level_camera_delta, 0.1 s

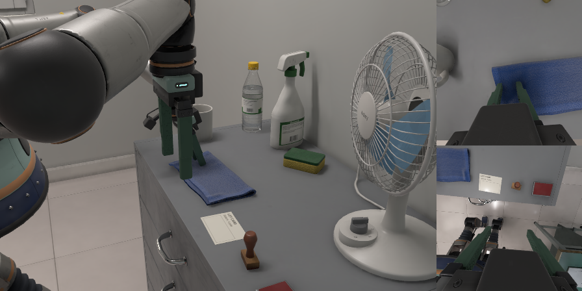R -68 289 604, -1 100 0, 39 0 -92, 80. L -56 492 1032, 28 95 15, 43 1 -90, 30. Camera 513, 0 40 91, 100 1 0

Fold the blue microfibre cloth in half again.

R500500500 L500502500500499500495
